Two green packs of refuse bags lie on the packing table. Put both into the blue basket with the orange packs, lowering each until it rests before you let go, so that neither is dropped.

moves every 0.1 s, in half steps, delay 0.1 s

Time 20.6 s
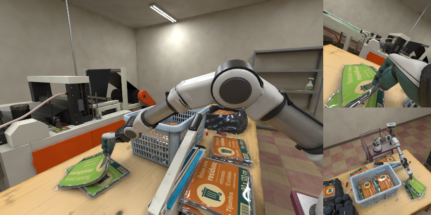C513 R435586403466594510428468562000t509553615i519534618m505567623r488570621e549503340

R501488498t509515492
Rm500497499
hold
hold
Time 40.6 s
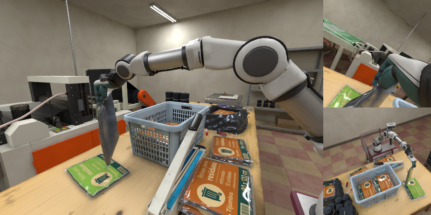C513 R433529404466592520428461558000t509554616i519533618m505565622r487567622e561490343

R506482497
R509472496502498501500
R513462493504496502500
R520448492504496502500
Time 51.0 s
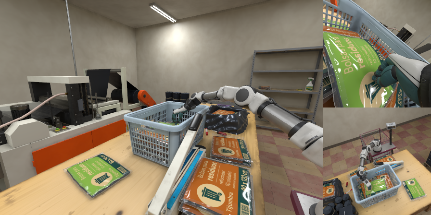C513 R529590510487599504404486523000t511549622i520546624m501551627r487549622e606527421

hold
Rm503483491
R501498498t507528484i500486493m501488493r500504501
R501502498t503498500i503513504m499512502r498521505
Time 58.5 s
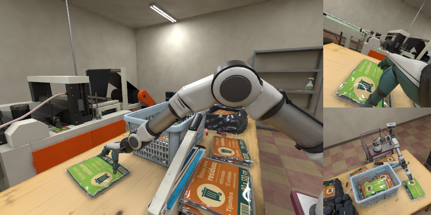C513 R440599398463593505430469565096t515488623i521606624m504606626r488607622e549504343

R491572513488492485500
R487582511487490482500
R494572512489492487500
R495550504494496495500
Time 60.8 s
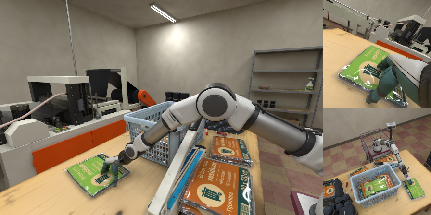C513 R438621401475597493423485562090t515498625i521601626m504603626r488603621e543519358

Rt499504500i500497500m500495500r500494500
Rt499505500i500496500m500495500r500494500
Rt500505500m501495500r500494500
Rt500506500i500497500m501495500r500493501
Ri500497500m500495500r500493501
Rt500506500i500496500m500495500
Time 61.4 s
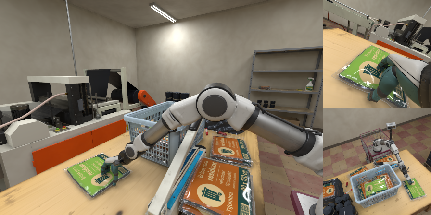C513 R438621401475597493423485562077t515503624i521594626m504596625r488595621e543519358

Rm500495500
Rt500506500i500496500m500495500r499495500
Ri500496500m500495500
Rt500501500i500496500m500495500r500495500
Ri500496500m501500500r500499500
Ri500495500
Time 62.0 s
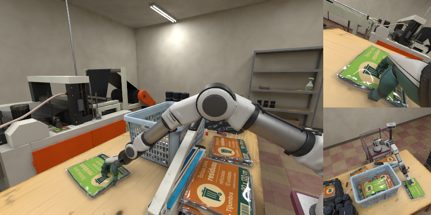C513 R438621401475597493423485562072t515504624i521589625m503593625r488593621e543519358

Ri500495500
Ri500495500r500499500
Ri500495500
Ri500495500
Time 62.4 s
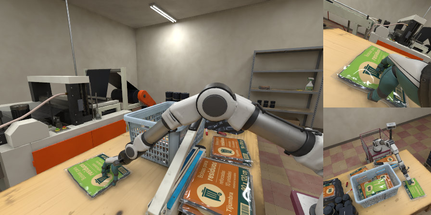C513 R438621401475597493423485562071t515503624i521583625m504595625r488594621e543519358

Ri500495500
Ri500495500
Ri500495500
Ri500495500
Ri500495500
Ri500494499
hold
Ri500494500
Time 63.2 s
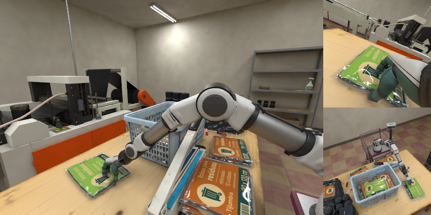C513 R438621401475597493423485563068t515503624i521577626m504595625r488594621e543519358

hold
Ri500495500
Ri500493499
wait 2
Ri500494500
Rt500518500i500491498m500495500r500497501
Rt501535496i499483495m500489500r500495501
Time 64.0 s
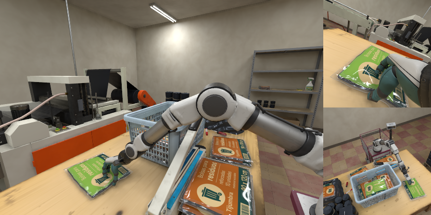C513 R438621401475597493423485563065t516503624i521571626m504595625r488594621e543519358

Rt503547489i499477491m500484499r500493501
Rt503540488i499479493m500483499
Rt503531488i500480493m500482498r500495500
Rt502523490i500480493m500482497r500495499
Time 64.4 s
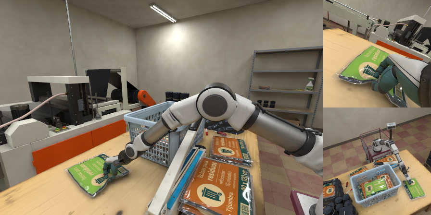C513 R438621401475597493423485562023t517535621i520558622m504587625r488589622e543519358

Rt502519492i499479492m500482497r500495499
R502500496t502519492i494479492m500483497r500494500
R502492496502500501500t503520491i494480491m500484497r500494500
R503480499504502505500t505520491i499476489m500483497r500494500
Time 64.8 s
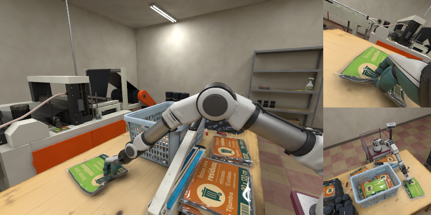C513 R438620401475597493423485562010t513542618i521555625m504580625r488582622e544518357

R498454499509502509500t506520491i497475489r500494499
R495426502512504511500i497474488m501485496r500494499
R492398503515504510500t508522490i497473488m501485496r500495499
R491384504517502507500t508523489i497473487m501487496r500495500
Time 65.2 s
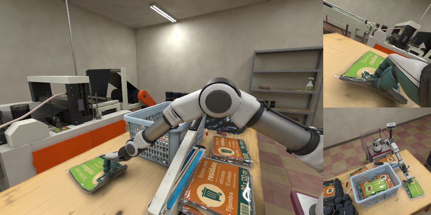C513 R437613402470595498425478563005t511543619i521553626m504573625r488576621e545514353

R489378503517502507500t508524488i496472486m500487496r500496500
R489382503515502506500t508526487i496471485m500487496r500496500
R491380504513502505500r500496500
R492382507511502501500t508527486m501490496r500496500
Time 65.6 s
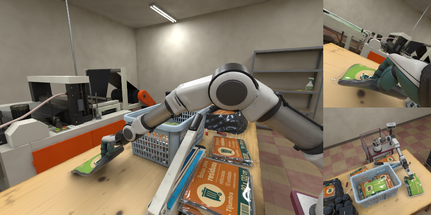C513 R435590403466594509427468561002t512543620i522553626m504566625r488571621e548505342

R490386506t507529485r500496500
R490386506506500501500m500494498r500496500
R492384507506500501500t508519490i498483490m500495499r500496499
R491390504507500499500t504488508i501506503m500501503r499498501
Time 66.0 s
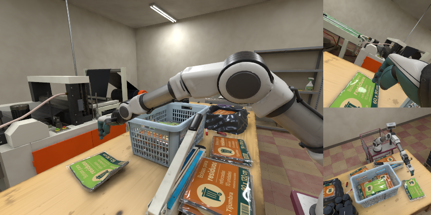C513 R432566405466593514428464560000t511552617i520541622m504559622r488566621e551500338

R494428503t504489507i501509503m500500502r499498501
Rt504493506i501508503m500498502r500498501
Rt505497503i500506502m500496501r500496500
R501496498m500496500r500495500
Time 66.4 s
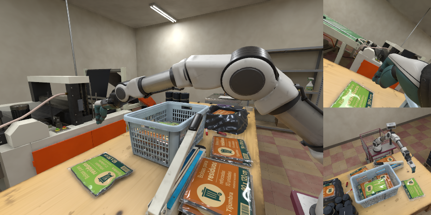C513 R431551406466593517428463558000t510547623i521546624m504559625r488562621e552498337

Rm500494500r500495500
Rt504496501i501504501m500493499r500495500
Rt504498500i501502500m500497498r500493500
Rt504499500i501503501m500498498r500494500
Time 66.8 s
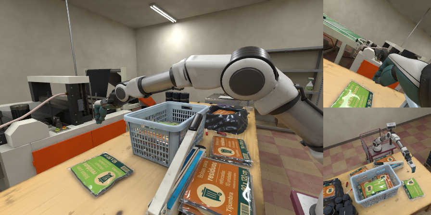C513 R431551406466593517428463558000t510545623i521546624m504555627r487556622e552498337

Rt504501500
Rt504501500i501503501m500497499
Ri501503501
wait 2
Ri501503501
R504498497t503500500
R506510497t502490502i503512503m500506501r499509503
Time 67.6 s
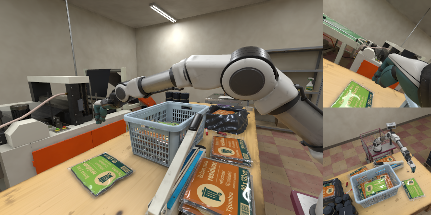C513 R431551406466593517428463558000t510546622i522546624m504556626r487551622e552498337

R510526494497500501500t500465504i503535505m500528503r499527505
R515548492495500502500t499446501i501556501m500541502r498547501
R520562492493500501500t502453498i500545498m500539498r501539499
R522572491493500501500i498529495
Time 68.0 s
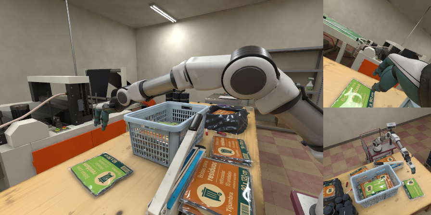C513 R433559405466593515428464559068t510505626i524587629m504589629r486588626e553498337

R522572491493500501500i498513496m500512497r502513497
R523574490495502502500t502497499
R523572490495502502500r500505498
R522574489493500501500
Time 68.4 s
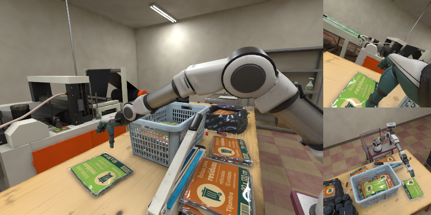C513 R437572404465593511429466561096t514488623i522603625m504606625r488606623e553498339

R522572493493500501500t501500500i499503499
R522572491493500501500
R523570490493500501500
R520560492495500502500
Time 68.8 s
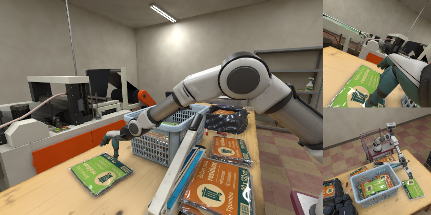C513 R441588402464593507429468563096t515488623i521605625m504606625r488607622e552500343

R515548492495500502500
R510528494
hold
R501498498
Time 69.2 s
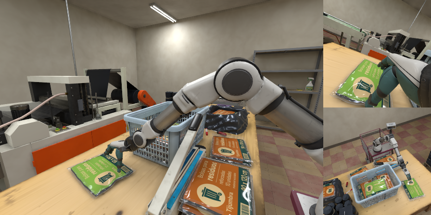C513 R444599400463593504430470564096t515488623i521606624m504606625r487607622e552502348

hold
hold
hold
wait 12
R497520501497500494500
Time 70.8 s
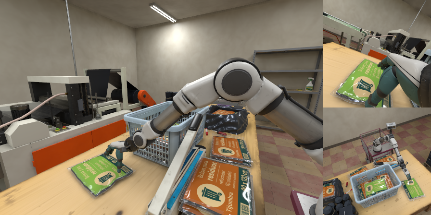C513 R444599400463593504429470564096t515488623i521606624m504606625r487607622e552502348

R494544503492498489500
R489572508488496485500
R487580511486496484500
R490576506489496487500
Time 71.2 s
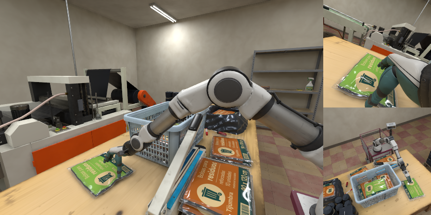C513 R442610401471596497426480564096t515488623i521606624m504606625r487607622e549507352

R496550500495498493500
R501530498
R501520498500500500500
hold
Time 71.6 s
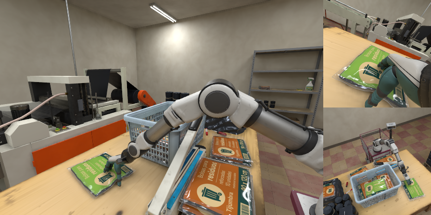C513 R441621402476597493425486564096t515488623i521606624m504607625r487607622e545517357

hold
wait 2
Rt500504501i500498500m500497500r500497500
Rt500518502i500488501m500488500r500488500
Ri500488501m500487501r500488500
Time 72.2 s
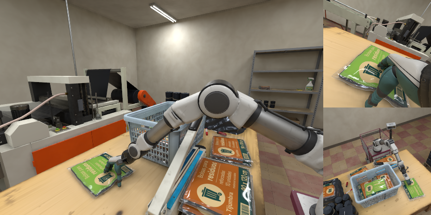C513 R441621402475597493425485564096t515490623i521603625m504605625r488605622e545517357

Rt500514500i500490499m500487500r500488500
Rt500504500i500491499m500488500r500488500
Rt500504500i500496500m500489500r500489500
Ri500495500m500495500r500495500
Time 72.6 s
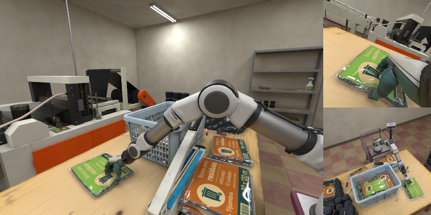C513 R441621402475597493425485564070t515505624i521588625m504592625r488591621e545517357

Rm500495500r500496500
Rm500495500
Rr500496500
Ri500498500m500499500r500493500
Rt500519499i500489500m500495500
Rt502534495i500481498m501490499
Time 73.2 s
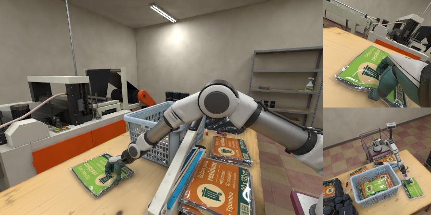C513 R441621402475597493425485564066t515506624i521585625m504589625r488588621e545517358

Rt502536492i500480497m501488498
Rt501523494i500486497m500486498r500496500
Rt500507499i500494500m500488499
Rt499498502i500499501
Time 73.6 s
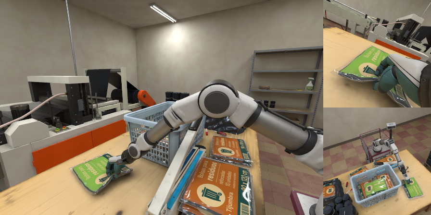C513 R441621402475597493425485564024t516534621i521564623m504582625r488584622e545517358

Rt499495502i500501501m500490500
hold
Rt500499500i500502501
Ri500503501m500492499r500499500
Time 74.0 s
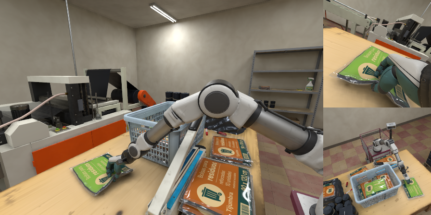C513 R441621402475597493425485564032t515526623i521564624m504581626r488584622e545517358

Rt500499500
Ri500504501
R502502496502500501500t500499500m501494499r499500500
R502506496504502505500
R503510495509504509500
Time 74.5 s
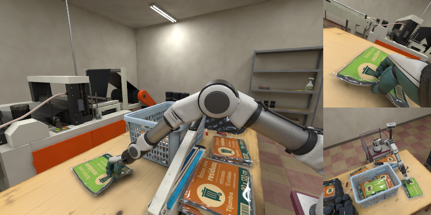C513 R441621402474596495425483564035t515522624i521565624m504579626r487585622e544517357

R503512495511504510500i500504501
R503510495510502507500t500501500
hold
hold
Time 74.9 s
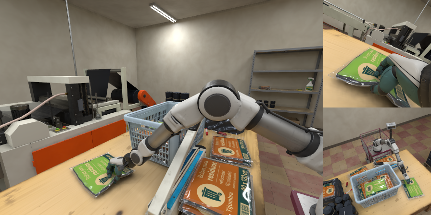C513 R441622402468595502427474564035t515522624i521565624m504579626r487585622e543517353

R501510498i500505501
Rt500500501
Rt500503500i500503501m500494499r500499500
Rt501516497i500495499m500490498r501498500
Rt503530491i500488496m501486497r501496500
Rt504537485i500483494m501483496r500494500
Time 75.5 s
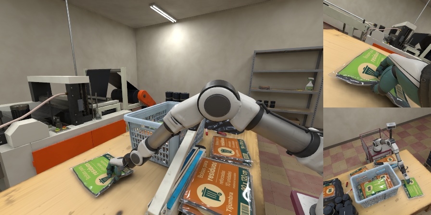C513 R441622402468595502427474564021t516532622i521561623m503576625r488584622e543517353

Rt503530486i499484494m501484496r500494499
Rt503523489i499484494m501485496r500494499
Ri499482493m501485496r500494499
Rt503519491i499481493
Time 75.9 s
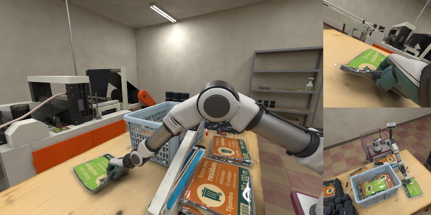C513 R441622402468595502428474564005t517546618i521561623m504570625r488579621e542518353

R503504495498500499500i499480492m500487496r499495500
Rt503519490i499479492m500487496r499495500
Rt503520489i500478491
Ri499477490m501488496r500495500
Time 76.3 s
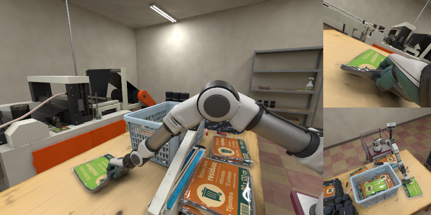C513 R441622402468595502428474564001t517548618i521561625m503565624r488575621e543517353

Ri499476490
Rr500495500
Rt505518490
Rt507519490m501489496r500495499
